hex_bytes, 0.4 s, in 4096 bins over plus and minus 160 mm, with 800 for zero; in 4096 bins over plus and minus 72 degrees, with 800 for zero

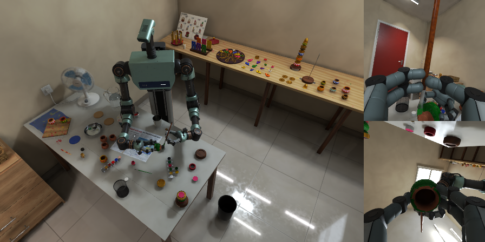R -224 1192 898, 99 1 -14, 14 27 95, 37, tips 0 -27 146, 12 27 147, -12 27 146. L -143 1093 897, -86 -34 -38, -37 -8 92, 0, tips 0 10 129, 12 -7 130, -12 -8 130. Base. Camera 1377, -3 72 69, 100 3 0

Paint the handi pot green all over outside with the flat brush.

7FF8007F8800800800D378008008008008008008008008007628E98727E2840821FFF8007FD8168007F8814800800800800800800
